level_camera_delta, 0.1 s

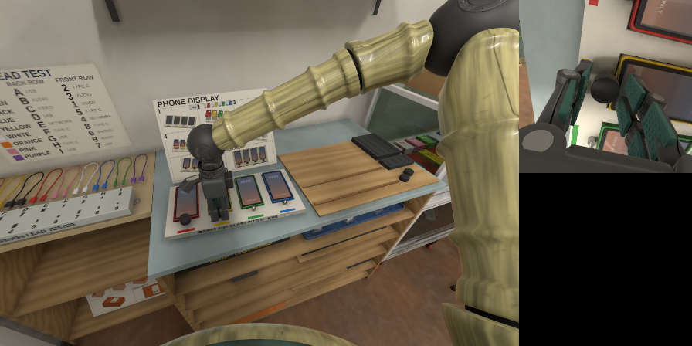R -120 487 407, 0 100 0, -16 0 99, 41. Base. Camera 1390, 0 65 76, 100 0 0

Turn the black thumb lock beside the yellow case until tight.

R500500500500446500500 B500500500
